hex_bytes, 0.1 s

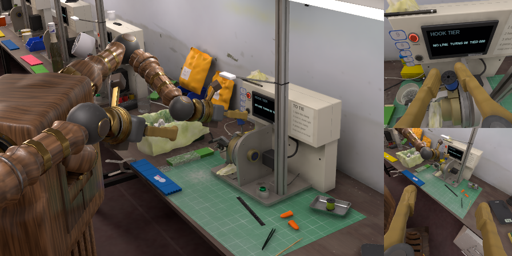R -115 448 1039, 39 41 82, 88 9 -46, 100. L 108 653 1571, 81 34 47, 55 -20 -81, 24. Camera 881, -2 40 92, 100 6 0

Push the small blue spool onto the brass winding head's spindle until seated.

8008008008008008000007F6805805800800800FC9
